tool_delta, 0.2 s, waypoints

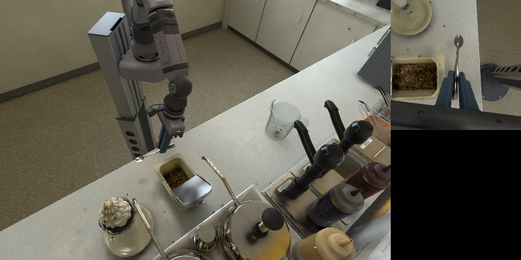R -107 684 437, -27 94 -18, -42 5 91, 13. Camera 806, 2 79 61, 100 -3 0

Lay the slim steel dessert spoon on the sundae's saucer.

R549466504503499514488
